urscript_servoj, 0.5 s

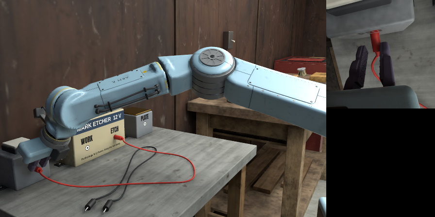R joints -162 -71 -122 59 107 -62 82, 843 10 62, 58 -18 -80, -32 -95 -2, 21. Torso joints 515. Base. Camera 366 652 372, 24 -94 -23, -97 -25 -1
servoj([-2.8280, -1.2367, -2.1364, 1.0271, 1.8614, -1.0830, 1.4313])
rq_move(182)
set_torso([0.515])
set_base([0.000, 0.000, 0.0000])

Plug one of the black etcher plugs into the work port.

servoj([-2.6280, -1.2115, -1.9364, 1.2769, 1.8646, -0.9478, 0.9713])
set_base([0.000, 0.000, -0.0005])
